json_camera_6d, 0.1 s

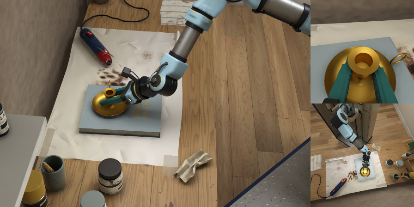R -168 -16 1530, -79 19 58, 33 -67 67, 30. Camera 1136, 3 -70 -71
{"arm": {"position": [-0.168, -0.016, 1.530], "rotation": [-0.513, -0.721, -0.467, 0.329, -0.667, 0.669], "gripper": 0.030}}

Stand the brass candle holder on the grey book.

{"arm": {"position": [-0.167, -0.016, 1.530], "rotation": [-0.513, -0.721, -0.467, 0.328, -0.667, 0.669], "gripper": 0.060}}
